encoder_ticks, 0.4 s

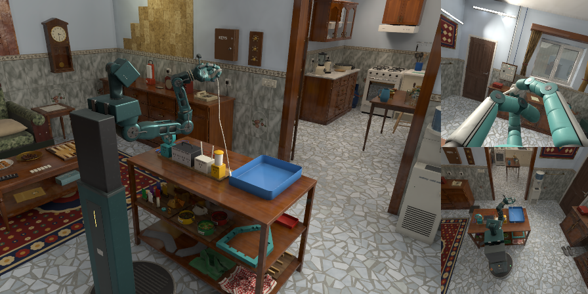R joints 16 76 120 -27 -83 84, 451 -295 766, 7 -97 25, -96 -13 -25, 20, tips 0 30 107, 11 6 149, -11 6 150. Torso joints 643. Base. Camera -944 -1236 1040, 77 51 -39, 56 -83 3
2228,2912,3413,1743,1098,3007,20,0,30,107,11,6,149,-11,6,150,643,0,0,2048

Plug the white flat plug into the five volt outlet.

2228,2913,3413,1743,1098,3007,23,0,30,107,-13,-7,131,13,-7,131,643,0,0,2046
